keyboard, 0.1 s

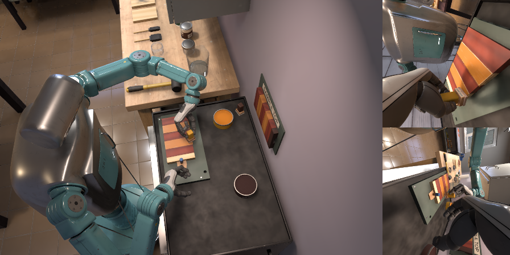R -89 1030 388, 63 77 11, -16 0 99, 52, tips 15 13 124, 21 80 125, 4 81 125. L -84 1080 629, 30 77 -57, 89 0 46, 10, tips 16 -29 124, 15 -62 125, 7 -45 63. Base. Camera 2126, -6 85 52, 100 7 0

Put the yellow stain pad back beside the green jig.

L> d4 s4 q2 x10
